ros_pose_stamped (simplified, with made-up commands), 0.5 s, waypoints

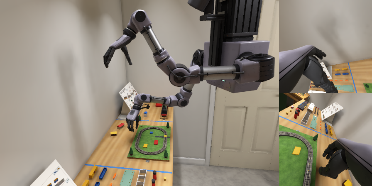R 519 -292 968, 0 2 -100, 76 65 2, 34, tips 15 22 124, 23 71 125, 5 71 126, -11 40 66, -27 38 59. L 623 -33 1484, 0 0 -100, -100 0 0, 96, tips 15 12 123, 26 -105 124, 5 -106 125, -16 -106 122, -40 -102 103. Base. Camera 721 843 1606, -21 -93 -30, -97 23 -5
right_pose: {position: {x: 0.5194, y: -0.2918, z: 0.9683}, orientation: {x: -0.415, y: -0.910, z: -0.010, w: 0.003}}
right_gripper: {position: 0.0342}
right_thumb: {thumb_x: 0.0153, thumb_y: 0.0222, thumb_z: 0.1240}
right_index: {index_x: 0.0227, index_y: 0.0713, index_z: 0.1255}
right_middle: {middle_x: 0.0050, middle_y: 0.0715, middle_z: 0.1256}
right_ring: {ring_x: -0.0113, ring_y: 0.0400, ring_z: 0.0660}
right_little: {little_x: -0.0270, little_y: 0.0375, little_z: 0.0594}
left_pose: {position: {x: 0.6230, y: -0.0329, z: 1.4845}, orientation: {x: -0.707, y: 0.707, z: -0.001, w: 0.000}}
left_gripper: {position: 0.0960}
left_thumb: {thumb_x: 0.0150, thumb_y: 0.0120, thumb_z: 0.1231}
left_index: {index_x: 0.0259, index_y: -0.1054, index_z: 0.1244}
left_middle: {middle_x: 0.0050, middle_y: -0.1062, middle_z: 0.1253}
left_ring: {ring_x: -0.0161, ring_y: -0.1063, ring_z: 0.1217}
left_little: {little_x: -0.0397, little_y: -0.1020, little_z: 0.1032}
base: {forward: 0.0000, left: 0.0000, turn_left: 0.000}

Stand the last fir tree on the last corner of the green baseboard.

right_pose: {position: {x: 0.4530, y: -0.4784, z: 0.9560}, orientation: {x: -0.629, y: -0.778, z: -0.002, w: 0.001}}
right_gripper: {position: 0.0346}
right_thumb: {thumb_x: 0.0154, thumb_y: 0.0222, thumb_z: 0.1240}
right_index: {index_x: 0.0228, index_y: 0.0712, index_z: 0.1255}
right_middle: {middle_x: 0.0050, middle_y: 0.0713, middle_z: 0.1256}
right_ring: {ring_x: -0.0114, ring_y: 0.0401, ring_z: 0.0654}
right_little: {little_x: -0.0271, little_y: 0.0376, little_z: 0.0596}
left_pose: {position: {x: 0.6231, y: -0.0327, z: 1.4845}, orientation: {x: -0.707, y: 0.707, z: -0.001, w: 0.001}}
